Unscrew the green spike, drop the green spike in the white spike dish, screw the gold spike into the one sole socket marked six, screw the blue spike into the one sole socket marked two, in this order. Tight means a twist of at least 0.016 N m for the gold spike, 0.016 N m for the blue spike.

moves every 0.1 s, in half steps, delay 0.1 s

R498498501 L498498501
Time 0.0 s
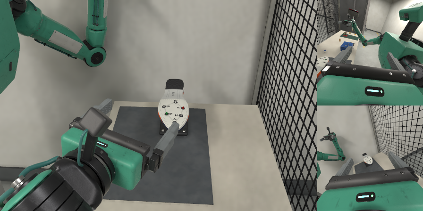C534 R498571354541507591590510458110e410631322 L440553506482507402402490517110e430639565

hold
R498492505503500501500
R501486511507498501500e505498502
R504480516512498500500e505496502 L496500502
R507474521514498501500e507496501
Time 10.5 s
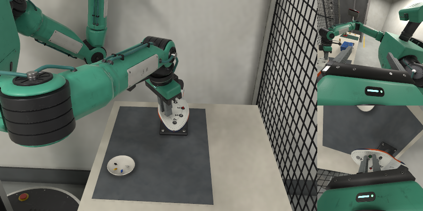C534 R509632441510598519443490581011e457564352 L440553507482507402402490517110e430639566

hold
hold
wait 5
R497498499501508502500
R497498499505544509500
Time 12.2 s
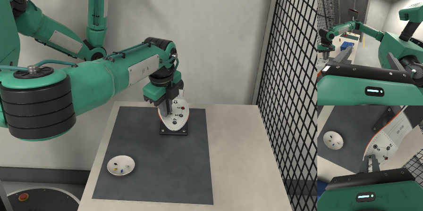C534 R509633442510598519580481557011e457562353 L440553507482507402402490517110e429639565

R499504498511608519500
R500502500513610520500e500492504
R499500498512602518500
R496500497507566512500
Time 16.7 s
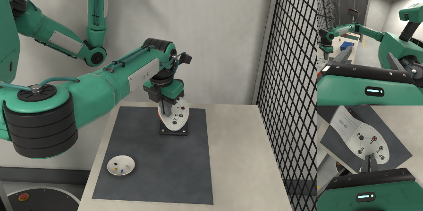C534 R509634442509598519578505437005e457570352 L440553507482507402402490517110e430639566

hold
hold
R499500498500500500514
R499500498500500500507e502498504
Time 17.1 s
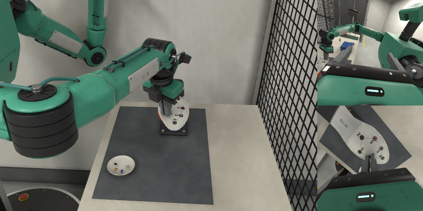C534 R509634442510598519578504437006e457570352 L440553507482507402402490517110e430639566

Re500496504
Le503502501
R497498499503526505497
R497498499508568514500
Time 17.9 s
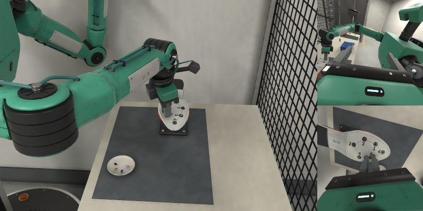C534 R509634442509598519515518403011e457569351 L440553507482507402402490517110e430639566

R497498499512612521500 Le502502499
R497498499512612521500e500492504
R497498499512612521500 Le504502500
R499496498512610521500
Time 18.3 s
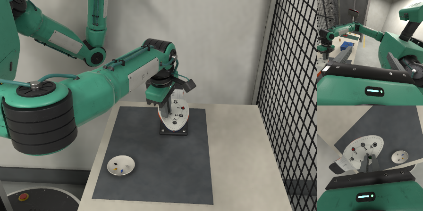C534 R509634442510598520437521425011e457567352 L439554507482507402402490517110e431639566

R499498498512610521500
R496502497512610523500
R497498499512612523500
R497498499512614523500e502498504
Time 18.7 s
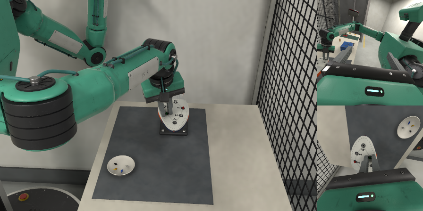C534 R509634442510598520401511496011e457567352 L440553507482507402402490517110e430639565

R497498499512612521500
R496498497512610521500e500490504
R496500497512610521500
R499498498512610521500
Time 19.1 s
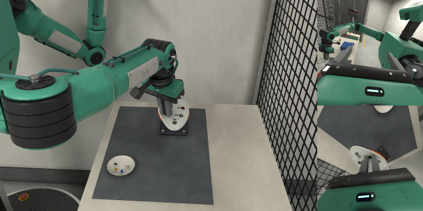C534 R509634442510598519429494570011e457565352 L439554507482507402402490517110e431640566

R497496499512612523500e502496504
R497498499512612523500
R497498499512610521500e502496504
R496500497512610521500
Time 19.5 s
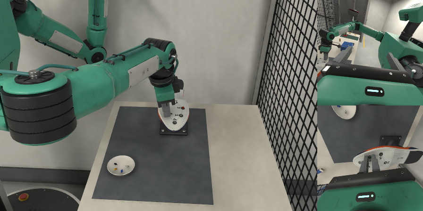C534 R509634442510598519505480598011e457564352 L440553507482507402402490517110e430639565

R498498496512610521500e500488504
R498500496512610521500
R499498498512612521500
R497498499513610520500e502496504
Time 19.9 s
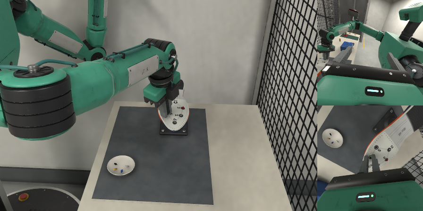C534 R509634442510598519576481562011e457562353 L440553507482507402402490517110e430639566

R497498499512612521500
R497498499512612521500e501492506
R497500499509586516500
R498498496505544509500
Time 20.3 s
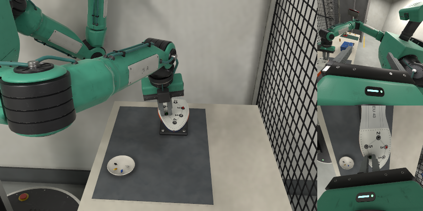C534 R509634442510598519599493486011e457560353 L440553507482507402402490517110e430639565

hold
hold
hold
R497498499499500498489
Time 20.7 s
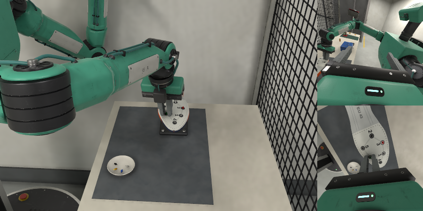C534 R509634442509598519597495475011e457560353 L440553507482507402402490517110e430639566

hold
hold
hold
R497498499500474496500
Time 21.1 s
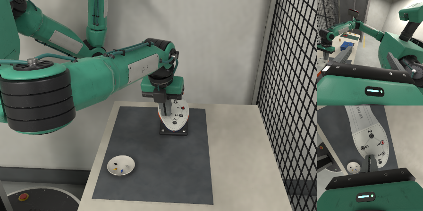C534 R509634442510598518597495475005e457560353 L440553507482507402402490517110e430639566

R497498499493432488500e500506500
R497498499489400481500
R497498499488390479500e503512501
R497498499488388479500
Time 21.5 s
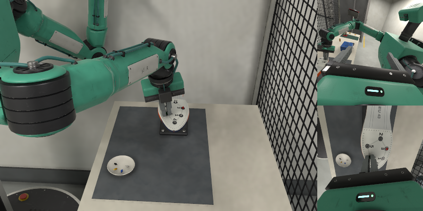C534 R509634442510598519591483537005e457562353 L440553507482507402402490517110e430639566

R497498499488390479500e500508500
R496498500488390479500
R496498500488390479500
R496498500488390479500e501512497
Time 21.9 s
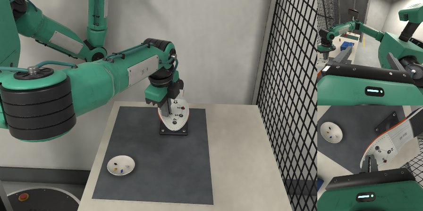C534 R510634442511598519533479592005e457564352 L440553507482507402402490517110e431639566

R496498500488388479500
R496500500488388479500e501504502
R496500500488388479500
R495500498488388479500
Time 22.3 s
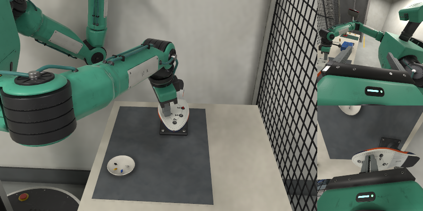C534 R510634442511598519452488587005e457565352 L440553507482507402402490517110e430639566

R496500497488390479500e501508502
R496500497488388479500 Le498500496
R497500499488388477500
R497500499488390477500
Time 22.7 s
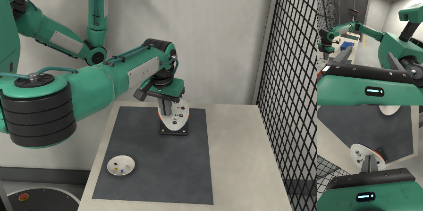C534 R509634442510598520403505525005e457565352 L440553507482507402402490517110e430639566

R496500497488388479500
R496500497488388479500e501508502
R496500497488390479500
R497500499488390477500
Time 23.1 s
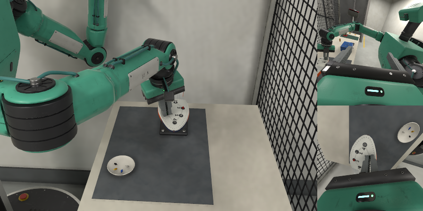C534 R509634442510598520418519447005e457567351 L440553507482507402402490517110e430639566

R497500499488388477500e502508504
R497500499488390479500
R497500499488390479500e502504504
R497500499488388479500
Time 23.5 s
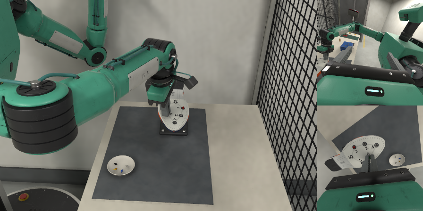C534 R509634442510598519486520403005e457568352 L440553507482507402402490517110e430639566

R497500499488388479500
R497500499488388479500e501506502
R497500499488390479500
R497500499491412484500
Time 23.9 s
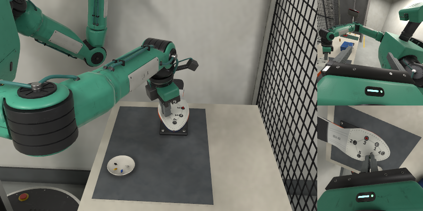C534 R509634442510598518564508424005e457569352 L440553507482507402402490517110e430639565

R497500499498456492500
R497500499501488497500
hold
hold
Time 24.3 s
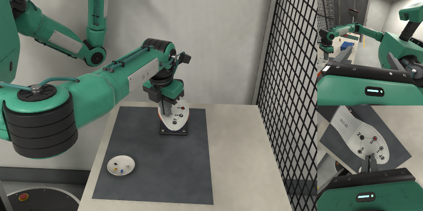C534 R509634442510598519578504437005e457570351 L440553507482507402402490517110e430639565

R497500499500502500514
R497500499500502500507
R497498499501508502500
R497496499506544511500e502498504
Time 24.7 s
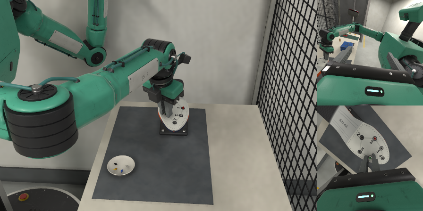C534 R509634442510598519576504436012e457570351 L440553507482507402402490517110e430639565

R497498499510586518500
R497498499512608521500e500496504
R497500499512612521500 Le505504502
R499498498512610521500
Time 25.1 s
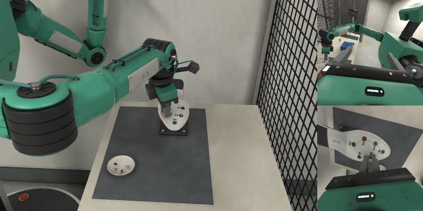C534 R509634442510598519515517403012e457568352 L439554507482507402402490517110e430640566

R497498499512612521500
R496500497512612521500
R499498498512610521500e501500502
R499498498512612521500
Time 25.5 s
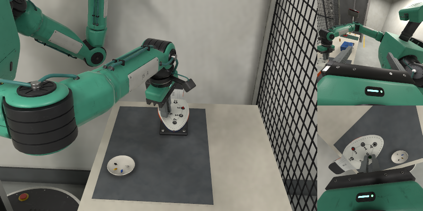C534 R509634442510598519437521425012e457568352 L440553507482507402402490517110e430639565

R497498499512610521500e499494503
R497500499512610521500 Le505504502
R499498498512610521500
R498498496512610521500
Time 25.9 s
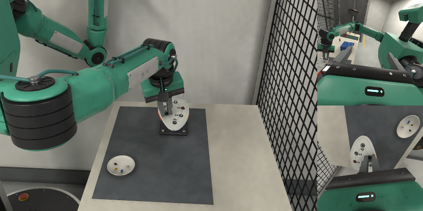C534 R509634442510598519401511497012e457566352 L440553507482507402402490517110e430639566

R496500497514610522500
R497498499514610522500e501500502
R497498499512612521500
R497498499510612522500e501490506
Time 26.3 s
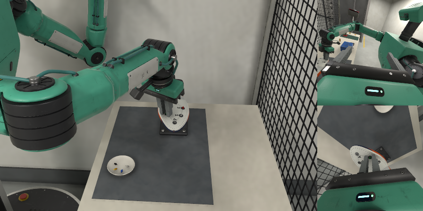C534 R509634442510598519430493571012e457566352 L440553507482507402402490517110e430639565

R497498499512610521500
R499498498512610521500e501498502
R498498496512612523500e501496502
R496498497513610520500
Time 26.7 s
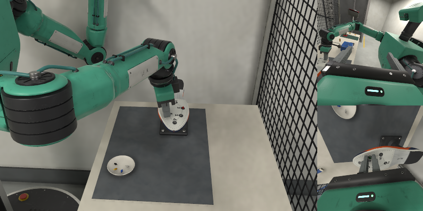C534 R509634442510598519504481598012e457564352 L440553507482507402402490517110e429639565

R497500499512612521500e500494504
R499498498512612521500
R499498498512610521500e501490506
R498498496513610520500
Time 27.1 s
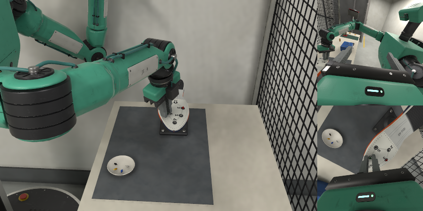C534 R509634442510598518577481561012e457562353 L440553507482507402402490517110e430639566

R497498499513610520500
R497498499512610521500e500492504
R497498499512602521500
R499498498507566512500
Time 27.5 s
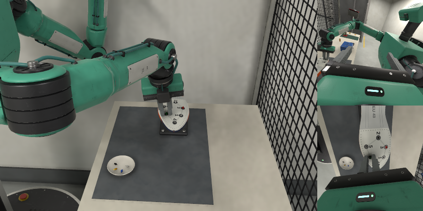C534 R509634442510598519599493487012e457561353 L440553507482507402402490517110e430639566

R498498496
hold
hold
R497498499500500500489
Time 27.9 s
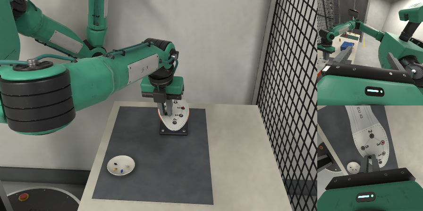C534 R509634442510598518597495475012e457560353 L440553507482507402402490517110e430639566

hold
hold
hold
R497498499502492499500
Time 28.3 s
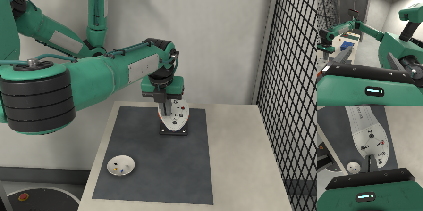C534 R509634442510598518597495475005e457560353 L440553507482507402402490517110e430639566

R497498499498454492500
R497498499491414484500e501506502
R497498499488394479500
R497498499488390479500
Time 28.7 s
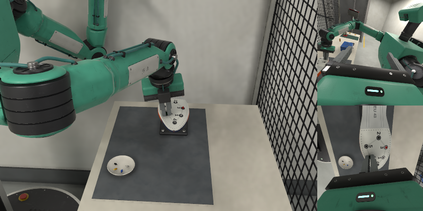C534 R509634442510598519595485527005e457561353 L440553507482507402402490517110e430639566

R497498499488390479500e502512499
R497498499490388478500
R497498499490388478500e502510499
R497498499488390479500
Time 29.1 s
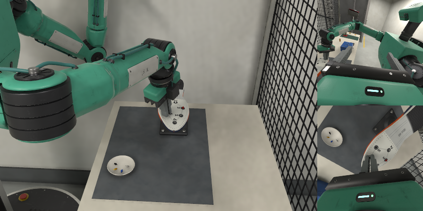C534 R509634442510598519542478588005e457564352 L440553507482507402402490517110e430639565

R497498499488388477500
R497498499488390479500e501510502
R497498499488388479500
R497498499488390479500e501506502
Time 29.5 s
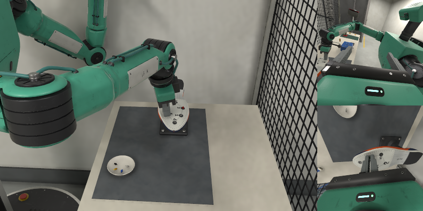C534 R509634442510598519462486591005e457565352 L440554507482507402402490517110e430639566

R497498499488388477500
R497498499488390477500e501506502
R497498499488388479500
R497498499488388479500e501506502
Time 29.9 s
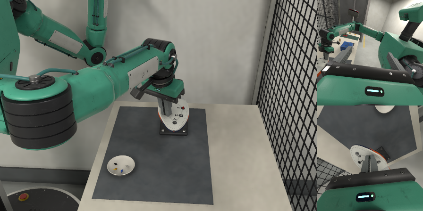C534 R509634442510598519406503534005e457567352 L440553507482507402402490517110e430639566

R497498499490390478500
R497498499489390476500e500504500
R496498497488390477500
R496498497488388479500
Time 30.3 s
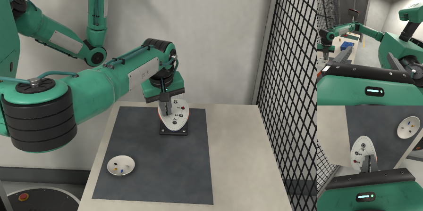C534 R509634442510598519412518455005e457567352 L440553507482507402402490517110e430639566

R497498499488388479500e501506502
R497498499488388479500
R497498499488390479500
R497498499490390478500e500504500
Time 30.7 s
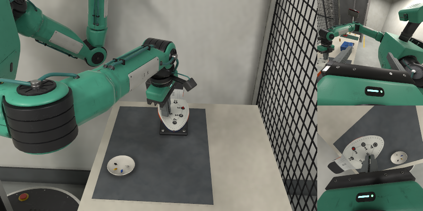C534 R509634442509598519476520405005e457569352 L440553507482507402402490517110e430639566

R497498499490390478500
R497498499488390479500
R497498499488390479500e502504504
R497498499491396480500
